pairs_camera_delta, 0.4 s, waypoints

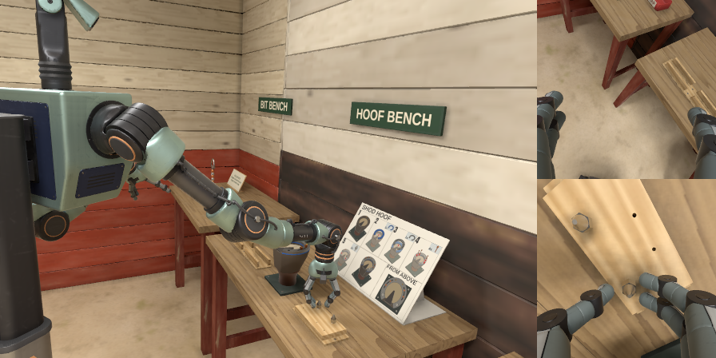R 165 391 1142, -5 97 22, -99 -7 8, 26, tips 0 -22 146, 12 21 147, -12 21 147. L -472 54 1443, 29 61 74, 96 -15 -25, 126, tips 0 75 145, 12 -74 147, -12 -74 147. Base. Camera 675, 4 -97 -22

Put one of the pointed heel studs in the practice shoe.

R: position x=+0 y=+3 z=+1 rotation rx=+0.1 ry=+0.1 rz=-0.3 grip=-10 thumb thumb_x=+0 thumb_y=+6 thumb_z=+0 index index_x=+0 index_y=-5 index_z=+0 middle middle_x=+0 middle_y=-5 middle_z=+0 | L: position x=-1 y=+0 z=-1 rotation rx=-0.1 ry=+0.0 rz=+0.0 grip=-1 thumb thumb_x=+0 thumb_y=+0 thumb_z=+0 index index_x=+0 index_y=+1 index_z=+0 middle middle_x=+0 middle_y=+1 middle_z=+0 | base forward=+0 left=+1 turn_left=+0.0
